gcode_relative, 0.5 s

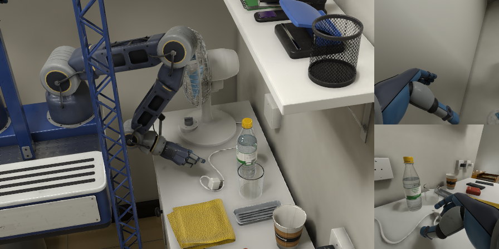R 63 -495 93, 32 -69 -65, -87 -48 9, 33, tips 13 8 105, 13 71 106, 5 36 62, -8 34 56. L 543 65 451, -19 -97 -15, -89 24 -40, 81, tips 13 10 103, 18 -89 104, 3 -89 105, -11 -90 102. Camera -1268 -312 1255, 79 -10 -61, -16 -98 -6

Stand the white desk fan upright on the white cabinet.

T1 G91 G1 X49.2 Y-10.0 Z12.6 A-9.9 B-8.9 C16.4 S34.7
T1 M100 (thumb) -0.1 -1.3 0.0
T2 G91 G1 X0.0 Y0.1 Z0.0
